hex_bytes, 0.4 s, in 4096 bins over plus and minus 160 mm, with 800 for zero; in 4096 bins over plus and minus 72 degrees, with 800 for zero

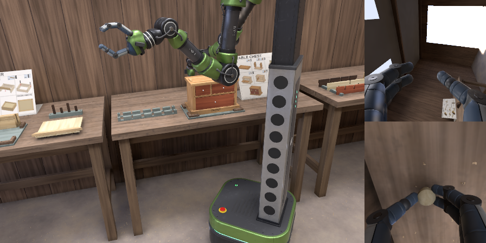R 33 661 2089, 0 100 0, 22 0 -98, 21, tips 0 -19 145, 12 18 147, -12 19 146. L -275 135 1016, -86 -26 -44, -23 97 -12, 40, tips 0 29 145, 12 -28 147, -12 -28 147. Base. Camera 1489, -2 41 91, 100 5 0

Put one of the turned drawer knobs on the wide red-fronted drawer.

7389055028837FC7E5F418008008008008008008008008008047FE7FE800800800AEB800800800800800800800800800800800800
